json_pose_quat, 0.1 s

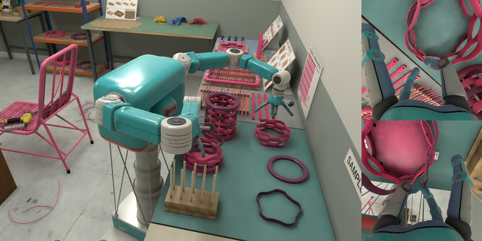R 279 -50 123, 1 1 -100, -35 -94 -1, 0, tips 0 -3 122, 76 0 122, 0 6 122, -76 0 122. L 531 437 104, 0 0 -100, 33 -94 0, 18, tips 0 16 123, 96 0 109, 0 -15 123, -96 0 108. Base. Camera 679 -919 880, -39 74 -54, 88 47 2
{"right": {"position": [0.279, -0.050, 0.123], "rotation": [0.005, -0.984, 0.176, -0.003], "gripper": 0.000, "thumb": [0.000, -0.003, 0.122], "index": [0.076, 0.000, 0.122], "middle": [0.000, 0.006, 0.122], "ring": [-0.076, 0.000, 0.122]}, "left": {"position": [0.531, 0.437, 0.104], "rotation": [0.001, 0.986, 0.168, 0.002], "gripper": 0.018, "thumb": [0.000, 0.016, 0.123], "index": [0.096, 0.000, 0.109], "middle": [0.000, -0.015, 0.123], "ring": [-0.096, 0.000, 0.108]}, "base": [0.000, 0.000, 0.000]}

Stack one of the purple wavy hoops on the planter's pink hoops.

{"right": {"position": [0.277, -0.050, 0.119], "rotation": [0.006, -0.985, 0.170, -0.001], "thumb": [0.000, 0.022, 0.099], "middle": [0.000, -0.029, 0.087]}, "left": {"middle": [0.000, -0.015, 0.122], "ring": [-0.096, 0.000, 0.109]}}
